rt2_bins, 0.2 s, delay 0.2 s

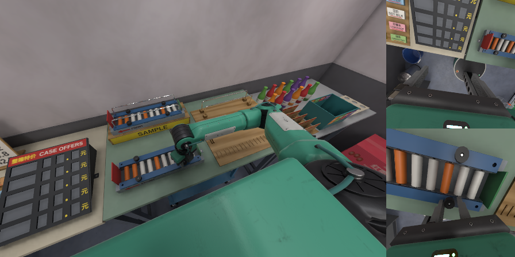R 398 -95 894, 1 0 -100, 38 -92 0, 32. L 353 414 1172, 0 0 -100, 0 -100 0, 110. Base. Head -22 50. Camera 126 -27 1476, 59 -24 -77, -37 -93 0

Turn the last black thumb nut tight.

0 128 128 128 128 128 208 181 128 128 128 128 128 128 0 128 128 128 128 128
